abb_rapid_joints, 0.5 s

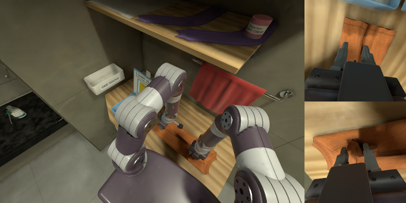R joints -29 35 40 104 -1 2 -144, 320 -48 902, 0 0 -100, 12 99 0, 38. L joints -4 25 45 104 117 -11 -29, 360 204 939, 3 17 -99, 99 -11 2, 35. Torso joints 833. Base. Head 35 52. Camera 4 44 1702, 50 35 -79, 57 -82 0
T_ROB_R: MoveAbsJ [-28.5,34.8,39.6,103.9,-0.5,1.8,-144.2], vmax, fine, tool0;
T_ROB_R: g_MoveTo 37.6;
T_ROB_L: MoveAbsJ [-4.4,24.7,44.5,104.4,117.2,-11.1,-29.5], vmax, fine, tool0;
T_ROB_L: g_MoveTo 34.7;
Set_torso [833.0];
Set_base [0.0,0.0,0.0];
Set_head [34.9,52.1];

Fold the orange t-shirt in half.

T_ROB_R: MoveAbsJ [-32.0,35.7,32.5,97.6,0.1,14.6,-141.4], vmax, fine, tool0;
T_ROB_L: MoveAbsJ [-4.4,24.7,44.5,104.4,117.3,-11.1,-29.5], vmax, fine, tool0;
Set_base [0.1,0.0,0.0];
